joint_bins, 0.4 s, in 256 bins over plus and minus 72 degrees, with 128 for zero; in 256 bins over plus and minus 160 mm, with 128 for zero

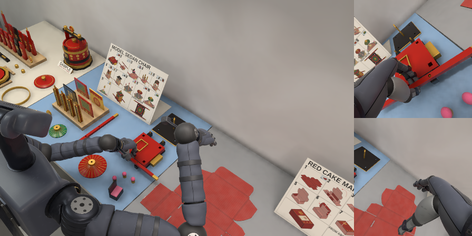R joints 74 59 -45 111 66 -95 40, 540 -300 372, 0 0 -100, 100 0 0, 96, tips 15 -12 123, 21 106 124, 4 106 125, -13 107 122, -28 104 102. L joints 24 12 -46 105 -2 -88 48, 505 38 51, 0 0 -100, -100 -1 0, 9, tips 16 -33 124, 24 -58 125, 7 -58 125, -10 -43 55, -22 -41 51. Torso joints 739. Camera -124 -688 1353, 55 41 -73, 64 -77 6

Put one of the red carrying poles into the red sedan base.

128 128 128 128 128 128 128 255 128 128 128 128 128 128 128 128 128 128 128 128 128 128 128 128 128 128 128 128 129 128 30 127 141 131 129 121 130 128 123 130 128 128 128 128 128 128 128
